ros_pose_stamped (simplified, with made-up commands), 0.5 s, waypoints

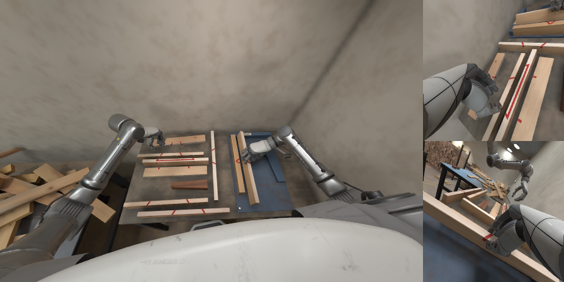R 450 -280 100, -6 29 -95, 8 95 29, 14, tips 16 34 134, 26 64 135, 6 65 135, -12 63 132. L 589 196 163, -20 7 -98, -70 69 19, 27, tips 15 -29 134, 25 -72 135, 7 -73 136, -11 -73 131. Base. Head -10 54. Camera 126 -14 803, 57 -10 -81, -18 -98 0
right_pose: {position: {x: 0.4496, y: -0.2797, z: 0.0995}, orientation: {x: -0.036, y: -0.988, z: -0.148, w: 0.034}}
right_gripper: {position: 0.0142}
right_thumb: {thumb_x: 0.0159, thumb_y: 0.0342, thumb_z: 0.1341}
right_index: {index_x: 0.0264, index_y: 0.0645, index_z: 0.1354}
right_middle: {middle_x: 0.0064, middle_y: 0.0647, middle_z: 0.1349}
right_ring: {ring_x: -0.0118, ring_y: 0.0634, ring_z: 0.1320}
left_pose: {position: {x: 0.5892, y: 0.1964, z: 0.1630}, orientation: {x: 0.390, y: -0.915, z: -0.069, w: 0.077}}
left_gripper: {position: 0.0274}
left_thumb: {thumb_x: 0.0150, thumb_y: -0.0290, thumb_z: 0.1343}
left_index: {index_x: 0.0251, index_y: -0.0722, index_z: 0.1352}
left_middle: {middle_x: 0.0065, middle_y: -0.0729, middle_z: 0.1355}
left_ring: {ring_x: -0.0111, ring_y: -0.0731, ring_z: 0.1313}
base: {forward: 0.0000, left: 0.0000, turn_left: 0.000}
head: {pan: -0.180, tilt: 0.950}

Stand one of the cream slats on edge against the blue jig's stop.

right_pose: {position: {x: 0.4604, y: -0.2743, z: 0.0568}, orientation: {x: -0.031, y: -0.977, z: -0.211, w: 0.031}}
right_gripper: {position: 0.0000}
right_thumb: {thumb_x: 0.0189, thumb_y: 0.0684, thumb_z: 0.1199}
right_index: {index_x: 0.0221, index_y: 0.0448, index_z: 0.1275}
right_middle: {middle_x: 0.0061, middle_y: 0.0587, middle_z: 0.1326}
right_ring: {ring_x: -0.0116, ring_y: 0.0558, ring_z: 0.1291}
left_pose: {position: {x: 0.5892, y: 0.1963, z: 0.1629}, orientation: {x: 0.390, y: -0.915, z: -0.069, w: 0.077}}
left_gripper: {position: 0.0277}
left_thumb: {thumb_x: 0.0153, thumb_y: -0.0287, thumb_z: 0.1344}
left_index: {index_x: 0.0252, index_y: -0.0724, index_z: 0.1353}
left_middle: {middle_x: 0.0065, middle_y: -0.0731, middle_z: 0.1356}
left_ring: {ring_x: -0.0112, ring_y: -0.0731, ring_z: 0.1313}
